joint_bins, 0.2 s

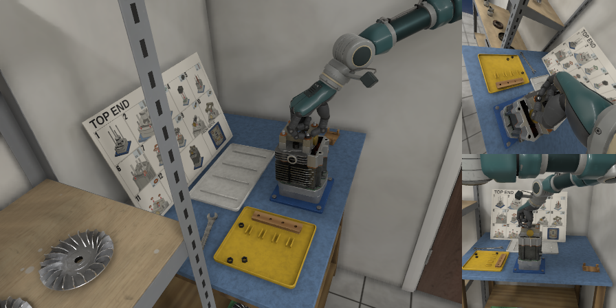R joints 98 78 -116 116 84 -34 0, 476 -241 1001, 2 3 -100, 78 63 3, 7, tips 18 32 106, 18 63 108, 6 44 71, -10 40 62, -21 40 56. Torso joints 785. Base. Camera 308 440 1443, 41 -72 -57, -90 -43 -10

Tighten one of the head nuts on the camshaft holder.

121 122 137 109 195 115 31 18 128 128 128 128 128 128 128 128 128 128 127 129 128 128 129 128 128 128 128
